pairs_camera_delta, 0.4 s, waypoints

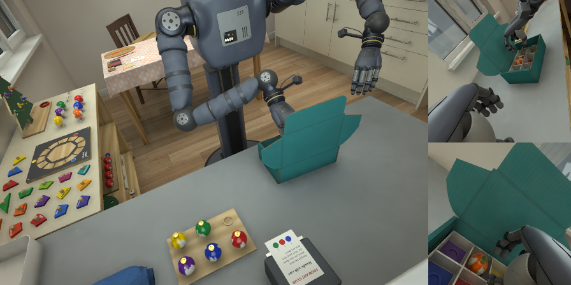R 263 -4 786, 25 87 41, 24 36 -90, 33, tips 15 23 124, 24 70 125, 7 72 125, -10 40 66, -21 40 59. L 514 -198 867, 9 84 54, 50 -50 70, 50, tips 15 -14 124, 22 -80 125, 4 -79 125, -13 -80 121, -28 -82 109. Base. Camera 1410, -17 -74 -65

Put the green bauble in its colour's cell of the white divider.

R: position x=-123 y=+2 z=-26 rotation rx=+4.3 ry=+2.3 rz=+3.0 grip=-1 thumb thumb_x=+0 thumb_y=+0 thumb_z=+0 index index_x=+0 index_y=+0 index_z=+0 middle middle_x=+0 middle_y=+0 middle_z=+0 ring ring_x=+0 ring_y=+0 ring_z=+0 little little_x=+0 little_y=-1 little_z=+1 | L: position x=-1 y=+0 z=+0 thumb thumb_x=+0 thumb_y=+0 thumb_z=+0 index index_x=+0 index_y=+0 index_z=+0 middle middle_x=+0 middle_y=+0 middle_z=+0 ring ring_x=+0 ring_y=+0 ring_z=+0 | base forward=+0 left=+0 turn_left=+0.0
